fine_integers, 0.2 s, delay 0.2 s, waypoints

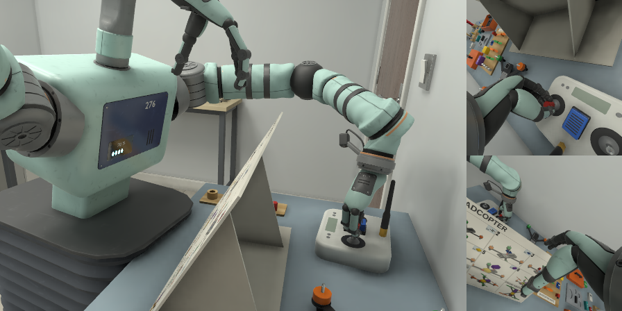R 358 -113 357, -9 0 -100, 100 0 -9, 81, tips 13 -10 103, 18 89 104, 3 90 105. L 563 107 71, 8 33 -94, 21 92 34, 7, tips 13 -29 104, 21 -49 105, 4 -50 105. Base. Camera 592 -529 402, -40 86 -32, 90 43 4
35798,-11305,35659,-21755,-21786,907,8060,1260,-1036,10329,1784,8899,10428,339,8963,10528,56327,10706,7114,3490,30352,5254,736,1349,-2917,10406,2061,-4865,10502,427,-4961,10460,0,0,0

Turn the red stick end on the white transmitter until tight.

35734,-11296,35704,-21790,-21828,913,8060,1258,-1031,10331,1785,8896,10429,337,8961,10529,56199,10789,7058,15378,24884,4367,0,1117,-3812,10109,1956,-4544,10396,521,-4577,10356,-10,0,-1
